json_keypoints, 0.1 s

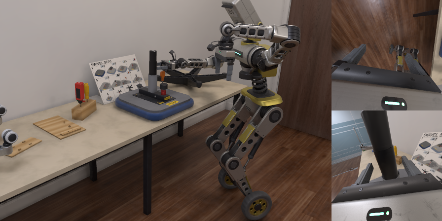R 510 -367 933, 98 21 -1, 21 -98 0, 80. L 388 382 1086, 0 0 -100, 0 -100 0, 110. Base. Camera 1098 1784 1528, -27 -88 -38, -96 29 2
{"right": {"points": [392.3, -391.7, 934.3, 499.2, -317.7, 933.5, 520.1, -415.7, 933.2]}, "left": {"points": [387.7, 382.4, 1205.7, 387.9, 317.4, 1085.8, 387.7, 447.4, 1085.7]}, "base": [0.0, 0.0, 0.000]}

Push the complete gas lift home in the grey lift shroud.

{"right": {"points": [376.0, -394.7, 939.3, 482.9, -320.6, 938.4, 503.9, -418.7, 938.2]}, "left": {"points": [387.5, 382.4, 1206.0, 387.7, 317.4, 1086.0, 387.5, 447.4, 1086.0]}, "base": [0.1, 0.0, 0.000]}
